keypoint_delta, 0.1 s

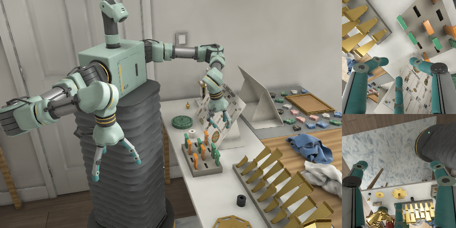R -205 597 761, 0 100 0, 47 0 88, 142, tips 0 -82 147, 71 41 147, -71 41 147. L 231 750 1241, 24 97 2, -97 24 -6, 54, tips 0 35 147, 30 -18 146, -30 -17 146. Base. Camera 969, -1 49 87, 100 3 0

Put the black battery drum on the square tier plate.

R500500500500500500500500500i500500500 L502522441498501501506497474t500500499i500499500m499500500 B500500500
